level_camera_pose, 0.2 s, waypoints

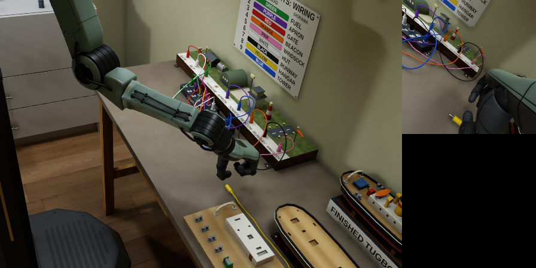R 187 863 950, 3 100 1, 86 -4 52, 10, tips 22 36 129, 24 78 131, 8 52 89, -13 48 80. Base. Camera 916, 6 60 79, 99 -10 0
R547716488503600501586496552010t500500500i500500500m500500500r500500500 B500500500

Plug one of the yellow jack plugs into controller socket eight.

R548717483502600502587497548011r500500499
